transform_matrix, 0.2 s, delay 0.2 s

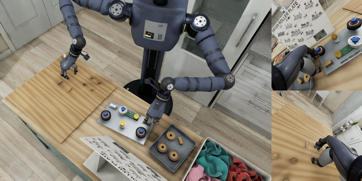R 366 -446 90, 0 0 -100, 80 -60 0, 36, tips 15 21 125, 24 72 126, 6 72 126, -10 40 66, -21 39 59. L 534 81 97, 0 0 -100, -96 30 0, 31, tips 15 -24 125, 24 -69 125, 7 -70 125, -10 -41 66, -22 -39 60. Base. Camera 1061 75 1075, -57 -9 -82, -23 97 5
right matrix: 0.601 0.799 -0.002 0.366 0.799 -0.601 0.002 -0.446 0.000 -0.003 -1.000 0.090; gripper: 0.036; thumb: 0.015 0.021 0.125; index: 0.024 0.072 0.126; middle: 0.006 0.072 0.126; ring: -0.010 0.040 0.066; little: -0.021 0.039 0.059
left matrix: -0.295 -0.955 0.002 0.534 -0.955 0.295 -0.001 0.081 0.001 -0.003 -1.000 0.097; gripper: 0.031; thumb: 0.015 -0.024 0.125; index: 0.024 -0.069 0.125; middle: 0.007 -0.070 0.125; ring: -0.010 -0.041 0.066; little: -0.022 -0.039 0.060
base: 0.000 0.000 0.000

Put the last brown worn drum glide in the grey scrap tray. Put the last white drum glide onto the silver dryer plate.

right matrix: 0.704 0.710 -0.001 0.291 0.710 -0.704 0.003 -0.517 0.002 -0.002 -1.000 0.083; thumb: 0.015 0.020 0.125; index: 0.023 0.072 0.125
left matrix: -0.234 -0.972 0.001 0.529 -0.972 0.234 -0.001 0.065 0.001 -0.001 -1.000 0.060; thumb: 0.015 -0.023 0.125; little: -0.021 -0.039 0.060
